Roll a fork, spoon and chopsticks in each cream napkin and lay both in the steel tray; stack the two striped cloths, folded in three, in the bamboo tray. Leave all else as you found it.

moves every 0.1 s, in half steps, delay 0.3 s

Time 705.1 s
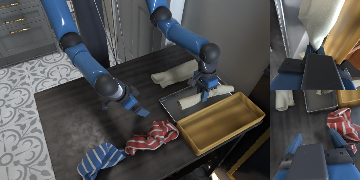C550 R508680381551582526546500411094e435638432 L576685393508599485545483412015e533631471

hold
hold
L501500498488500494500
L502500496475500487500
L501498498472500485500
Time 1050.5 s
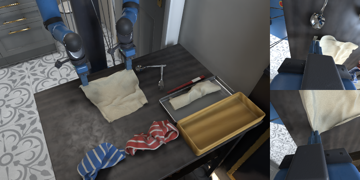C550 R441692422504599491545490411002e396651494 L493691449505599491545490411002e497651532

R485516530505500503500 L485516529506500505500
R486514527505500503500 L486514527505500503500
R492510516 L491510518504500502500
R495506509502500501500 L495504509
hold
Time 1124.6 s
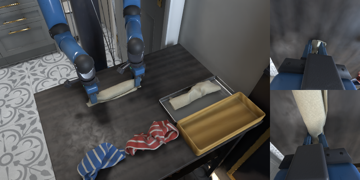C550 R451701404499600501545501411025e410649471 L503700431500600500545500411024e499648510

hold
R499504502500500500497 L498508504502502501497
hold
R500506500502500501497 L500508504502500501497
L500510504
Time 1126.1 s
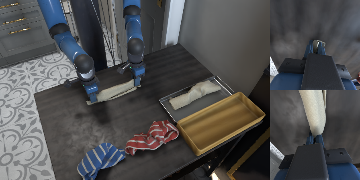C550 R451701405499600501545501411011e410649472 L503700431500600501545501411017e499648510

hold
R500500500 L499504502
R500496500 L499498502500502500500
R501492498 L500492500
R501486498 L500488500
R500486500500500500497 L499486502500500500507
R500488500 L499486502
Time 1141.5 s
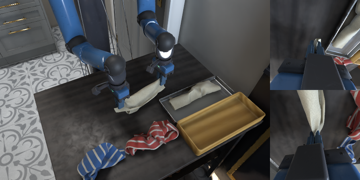C550 R485687385502600497557497418007e435649446 L533687419502600497557497418011e517648497

R501500498
hold
hold
hold
hold
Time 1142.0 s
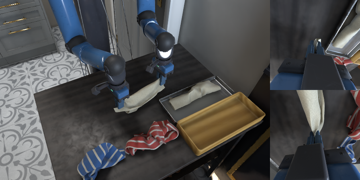C550 R485687385502600497557497418007e435649446 L533687419502600497557497418011e517648497

hold
hold
hold
hold
hold
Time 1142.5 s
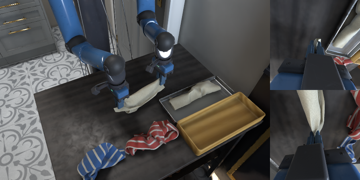C550 R485687385502600497557497418007e435649446 L533687419502600497557497418011e517648497

hold
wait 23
R517488507498502499500 L518488503498500499500
R534478511497502498500 L537478506497502498500
R540474513497502498500 L546474508494502498500
R540474513496504499500 L547476506495502497500
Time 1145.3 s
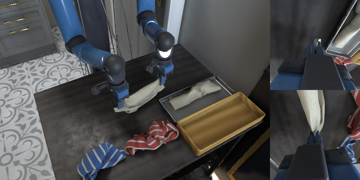C550 R485687385502600497557497418007e435649446 L533687420502600497557497418011e517648497

R541474511496504499500 L545476505497502498500
R542478510497502498500 L547478503497504498500
R546484510500502497500 L550484501
R551488507501504498500 L553488501501502498500
R554492506 L556492500503504500500
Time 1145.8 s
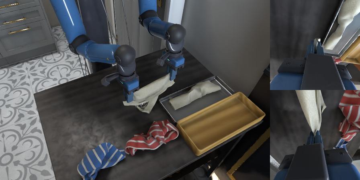C550 R496680389503600493555492417007e439649445 L546680421503600493555492417011e520648497

R555494504503504500500 L560494498
R555494504 L560496498502502501500
R555494504501504498500 L560494498502504501500
R554494506501504498500 L559494500
R554494506503504500500 L559494500500504500500
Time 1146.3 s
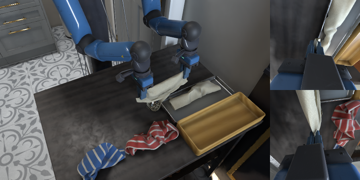C550 R511678390504600494552493415007e448646441 L561678421503600494552493415011e525646493

R554496503 L558494497501504498500
R553496501503502500500 L558496494503502500500
R552498495504504498500 L553498491502502501500
R548500490 L551500487502502501500
R547500489503502500500 L550500484503502500500
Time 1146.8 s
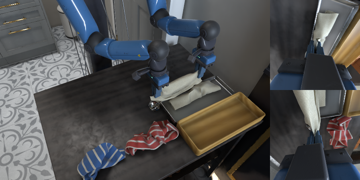C550 R526677392504600496549494413007e459641437 L577677420503600495549494413011e533642488

R546500486506502499500 L549500483503502500500
R546502486 L547502482503502502500
R545502485504502498500 L548504480503502502500
R544502486504502498500 L545504480502502501500
R539504486503502500500 L540504484500502500500
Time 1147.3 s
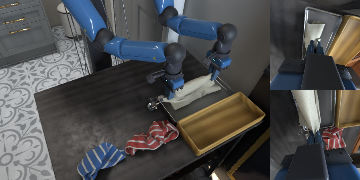C550 R540677388504600500547498412007e470634431 L592677416501600498547497412011e543636481

R528508488 L529506486501502498500
R518510488501500498500 L518510488
R512512489 L511512488500500500500
R507512490501500498500 L508512489
R506512492500500497500 L507512490
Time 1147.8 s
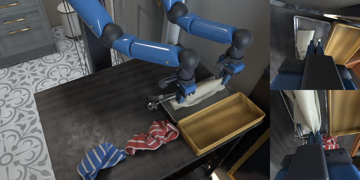C550 R550679385504600502546500411007e479625426 L602679412501600500545500411011e551627474

R506510492500500497500 L506510492
R503508495 L503506495
R502504497 L501504498
L500502500
hold
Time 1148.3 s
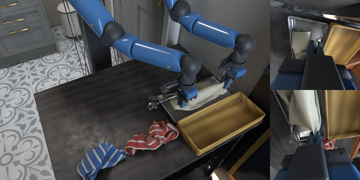C550 R552682382506600503546500411007e481622424 L604682409500600500545500411011e554624471

hold
hold
hold
hold
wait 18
R498490506497500498500 L497490505497500498500
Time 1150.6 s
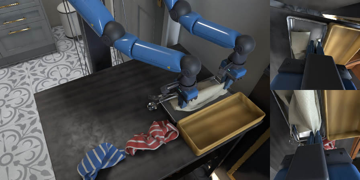C550 R552683382506600503546500411007e481621423 L605683409500600500545500411011e554624471

R495480511492500497500 L495480511492500497500
R491478516492502497500 L492478514492500497500
R492478514492502497500 L491476516492500497500
R492478514492500497500 L492478514492500497500
R494480513492500497500 L494480513492500497500
R494480513492500497500 L494480513493500495500
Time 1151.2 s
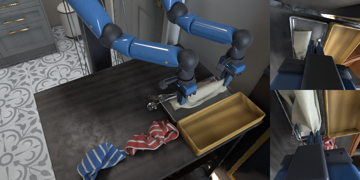C550 R551679384508600498545495411007e478625426 L603679411503600495545494411011e551628474

R494480515492500497500 L492478514493500495507
R493478517490502498500 L491478516492500497500
R491478516490502498500 L491478516491500496500
R491478516492500497500 L493478517491500496500
R491480516492500497500 L493480517492500497500
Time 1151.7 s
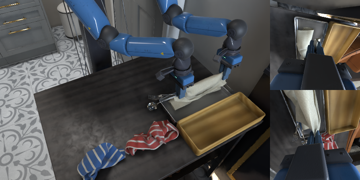C550 R549673388511599490544486411007e474630431 L601673415506599488545486412011e547633480

R491480516491500499500 L493480517493500495500
R491480516491500499500 L491480516493500495500
R493480517491500499500 L491480516492500497500
R493480517491500499500 L493480517491500496500
R492480519492500497500 L492480519492500497500
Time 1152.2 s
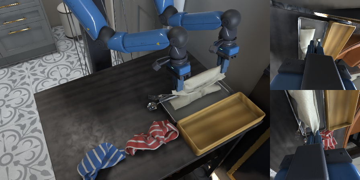C550 R547667392514597481543477413007e471635436 L599667419510597480544477413011e544638486

R491482520492500497500 L488482521492498497500
R488486524491498499500 L485486529492498497500
R485490529493498500500 L483490535494498498500
R483494532493496500500 L481492538494496498500
R484494533493496500500 L480494540494494498500
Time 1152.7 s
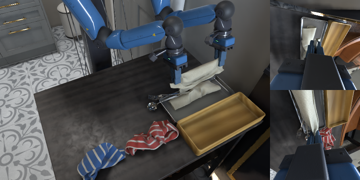C550 R545662397516595473543469415007e468638441 L597662425514595472544469415011e540642492

R482496533494496501500 L479496541496494499500
R482496533494496501500 L477496543496496499500
R483500535494494501500 L475500546494496501500
R481502538494494501500 L473502549494494501500
R480502540496494502500 L473504552497492500500
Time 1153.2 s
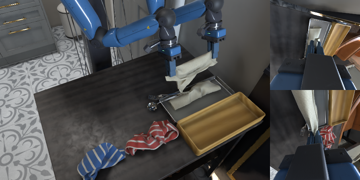C550 R540661406517593468546464419007e463641447 L591661435516593468546464419011e533646501

R480504540496492502500 L473504552497492500500
R483504535497492500500 L474504548496494502500
R484504530497496500500 L477504540496494502500
R490504522497498500500 L484504526
R495502511499498502500 L492502514
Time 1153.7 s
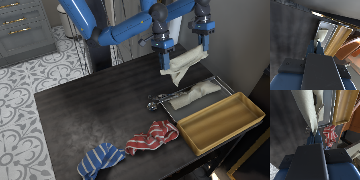C550 R535661417518592465551461424007e456645452 L584661449518592465551461424011e523650512

L498500506
R500500500
hold
hold
hold
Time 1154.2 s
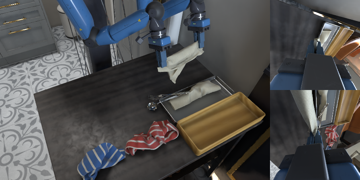C550 R533662421518591464553460425007e453646454 L581662454518591464553460425011e517651517

hold
hold
hold
B499500499
B498500498
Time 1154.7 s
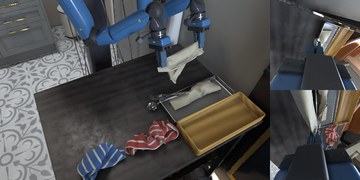C550 R533662421518591464553460425007e453646454 L581662454518591464553460425011e517651517

B496499497
B494499497
B493499496
B492499495
B491499494
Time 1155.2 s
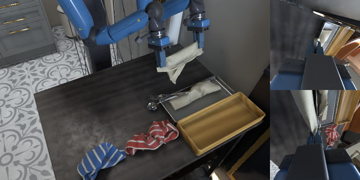C550 R532662421518591464553460425007e452646455 L580662454518592464552460425011e517651518

B491499493
B491499493
B490499493
B490499494
B490499494
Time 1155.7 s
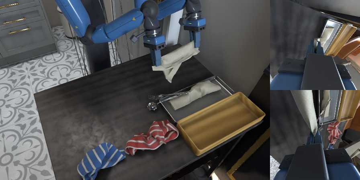C550 R526662423517591463551460424007e448646458 L576662455517591463551460424011e514651520

B491499494
B492499494
B493499495
B494499496
B496500497
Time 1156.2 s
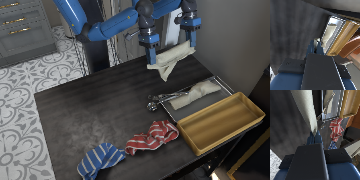C550 R521662425516591463549460423007e443646463 L571662457516591463549460423011e511651523

B497500498
L500500500
hold
B499500499
B496500497
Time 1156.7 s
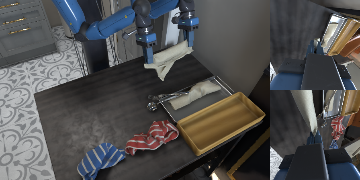C550 R518662427516591463548460422007e441646465 L569662457516591463548460422011e509651524

B494499496
B493499496
B493499495
B492499494
B491499494
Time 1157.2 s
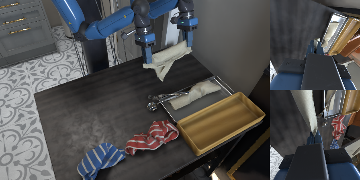C550 R517662427515591463548460422007e440646466 L567662457515592463547460422011e508651525

B490499494
B490499493
B490499493
B490499494
B491499494
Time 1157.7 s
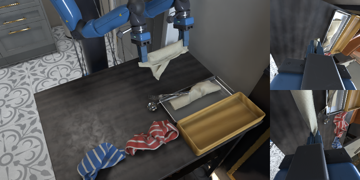C550 R512662429515591462546460421007e436646470 L563662458515592462546460421011e505651527

B492499494
B493499495
B494499496
B495499497
hold
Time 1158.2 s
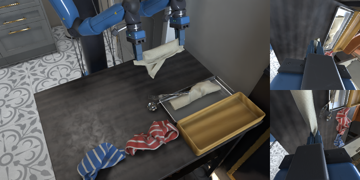C550 R506662432514591462544460420007e431646475 L558662460514591462544460419011e503651530

B499500499
B499500499
B497500498
hold
hold
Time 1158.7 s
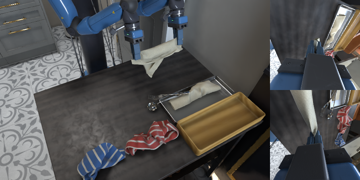C550 R504662433514591462543460419007e429646477 L556662461514591462543460419011e501651531

hold
hold
hold
hold
hold
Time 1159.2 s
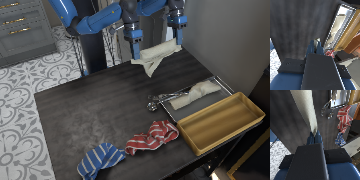C550 R504662434513591462543460419007e429646477 L556662461513591462543460419011e501651532

hold
hold
hold
hold
R498514504508500502500 L498514504508500502500
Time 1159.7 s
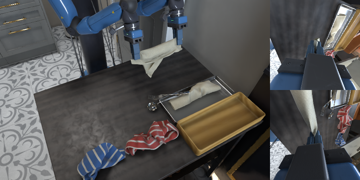C550 R504662434513591462543460419007e429646477 L556662461513591462543460419011e501651531

R495530509516500504500 L496530507514500503500
R495536509519500503500 L496536507518500505500
R495538509519500503500 L496536507518498505500
R496536507518500505500 L497536505519500503500
R498536504516500504500 L498536504516500504500
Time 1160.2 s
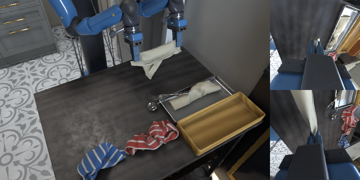C550 R503666435512594469544467416007e429646477 L555666462512594468543467416011e501651531

R502536496514500503500 L503534495513500505500
R506534489513500505500 L506534488513500505500
R509534482512500506500 L508536484512500504500
R512536481511500506500 L512536481511500506500
R513534480509500505500 L513534480511500506500
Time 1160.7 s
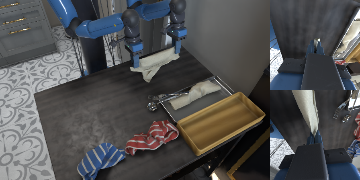C550 R503677435508598484544482412007e429646475 L555676462508598484544482412011e503650528

R511534479509498505500 L511534479509500505500
R511534479509500505500 L510534480509500505500
R510532480509500505500 L510532480509500505500
R512530481508500502500 L510530480507500504500
R508530484506500501500 L508530484505500503500
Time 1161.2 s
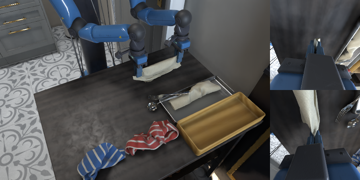C550 R506686430503600494545493411007e434643470 L558687456503600494545493411011e508649521

R503526495504500502500 L503526495504498502500
R498520504502500501500 L498520504
R494516511 L494518511500500500500
R493516514500500500500 L495516513
R495516513 L494514512
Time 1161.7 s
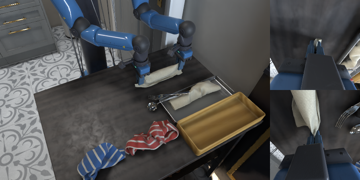C550 R508695426500600500545500411007e438640465 L560695453500600500546500411011e512647515

R494514511 L494512511
R496508507 L496508507
R498504504 L498504504
hold
R499500502
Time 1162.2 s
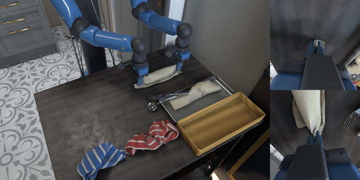C550 R507699429500600500545500411007e437642467 L559699456500600500546500411011e510648518

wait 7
L500500500500500500508
R500500500500500500511 L500500500500500500510
L500500500500500500508
R500500500500500500520 L499500502501500498517
R500498500 L500498500
R500492500 L500492500
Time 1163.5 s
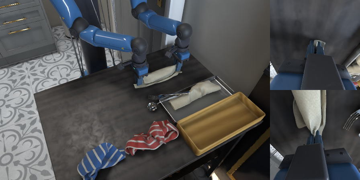C550 R506699429500600500545500411007e436642467 L559699456500600500545500411011e510648519

R498482499 L502480501
R499472497 L503472499
R497470496 L504468497
R497470494 L505468496
R492480489 L507476490
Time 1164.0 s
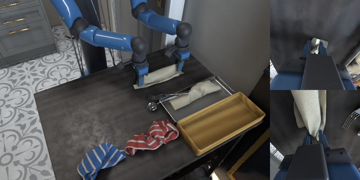C550 R506697429500600500545500411027e436642467 L559697456501600500545500411028e510648519

R489490486 L507488486502500501497
R490498484 L508496484
R490500484 L508496484
R493500487 L506498489
R497500494 L504500493
